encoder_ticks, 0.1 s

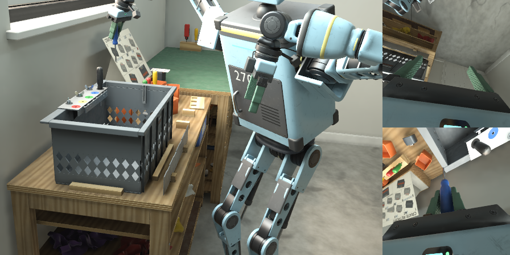R joints 34 129 -16 108 107 -74 71, 361 -579 437, 15 -31 -94, 88 47 -1, 25. L joints 142 66 -100 132 -72 86 -152, 367 249 383, 16 -13 -98, 62 78 0, 110. Torso joints 460. Base. Camera 1143 991 703, -57 -74 -36, -80 60 5
2435,3520,1868,3280,3269,1206,2852,25,3666,2794,914,3548,1224,3022,315,110,460,0,0,2048

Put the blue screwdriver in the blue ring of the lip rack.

2298,3533,2026,3225,3309,1203,2826,12,3666,2795,914,3547,1224,3022,314,110,460,0,0,2048
